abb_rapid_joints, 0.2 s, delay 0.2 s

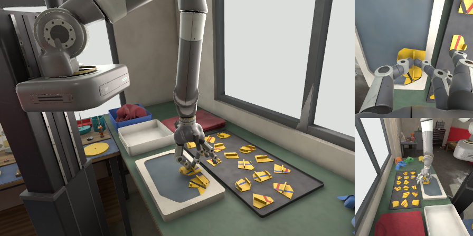R joints -27 59 3 129 22 -10 -23, 348 171 70, 0 0 -100, 81 58 0, 0, tips 0 -12 175, 30 95 176, 0 8 178, -30 94 176. Torso joints 992. Base. Camera 470 -571 560, -20 91 -36, 98 18 -8
MoveAbsJ [-26.7,59.3,3.5,129.0,21.6,-10.1,-23.4], vmax, fine, tool0;
g_MoveTo 0.0;
Set_thumb [0.0,-12.2,175.0];
Set_index [30.3,94.7,175.9];
Set_middle [0.0,8.4,177.6];
Set_ring [-30.3,94.5,175.8];
Set_torso [991.7];
Set_base [0.0,0.0,0.0];

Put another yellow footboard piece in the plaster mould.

MoveAbsJ [-26.1,62.0,3.7,127.3,21.6,-11.2,-23.0], vmax, fine, tool0;
Set_thumb [0.0,3.8,167.1];
Set_index [30.3,95.3,175.8];
Set_middle [0.0,-17.6,163.3];
Set_ring [-30.3,94.9,175.7];
Set_base [0.1,0.0,0.0];
